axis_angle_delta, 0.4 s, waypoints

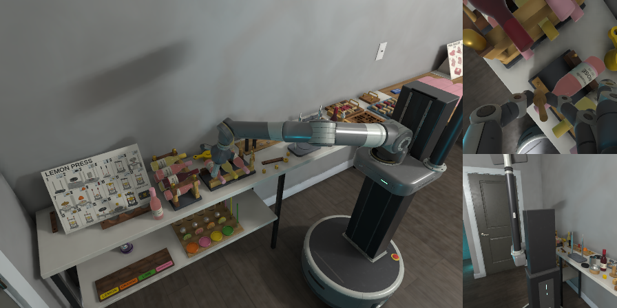R 714 -443 922, 18 -20 -96, -64 -76 4, 15, tips 0 -21 175, 30 105 172, 0 17 177, -30 95 176. Base. Camera 1191 565 1906, -39 -68 -62, -86 50 -1

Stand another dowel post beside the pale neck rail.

position: 0.1 0.0 -0.3; rotation: -0.20 -0.98 0.04 0.7; gripper: 0.0; thumb: 0.0 2.1 -0.9; index: 0.0 0.3 -0.2; middle: 0.0 -3.3 -1.7; ring: 0.0 0.0 0.0
base: 0.0 0.0 0.0
